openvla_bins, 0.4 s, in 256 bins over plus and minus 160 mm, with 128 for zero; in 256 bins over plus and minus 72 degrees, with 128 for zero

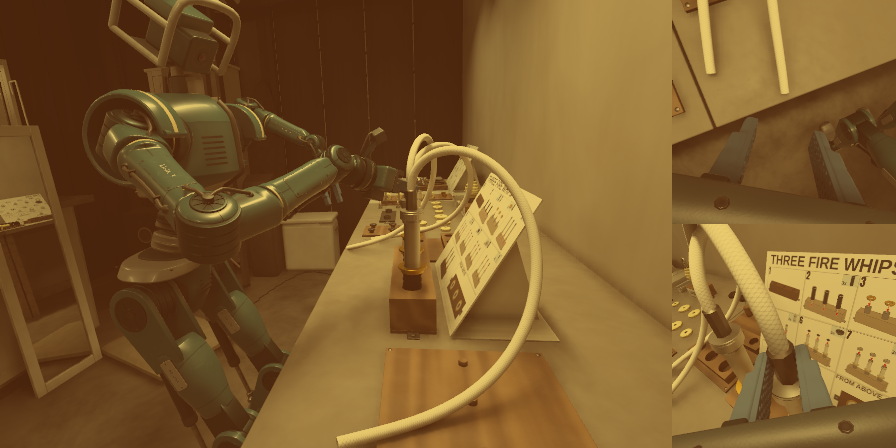R 163 -80 881, 80 17 57, 55 16 -82, 22. L -8 -82 1349, 31 95 -3, -69 20 -70, 48. Base. Camera 388, -7 -97 -23

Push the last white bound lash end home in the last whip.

129 133 129 128 128 128 0 128 128 128 128 128 128 110 128 128 128
